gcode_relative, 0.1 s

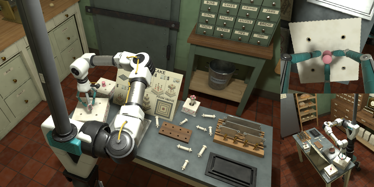R 415 194 104, 0 -1 -100, -95 32 0, 35, tips 0 -24 200, 21 12 200, -21 12 200. Base. Camera -327 -438 1098, 66 26 -70, 35 -94 -3

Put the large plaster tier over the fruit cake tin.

G91 G1 X0.0 Y0.0 Z0.0 A0.0 B0.0 C0.0 S35.4
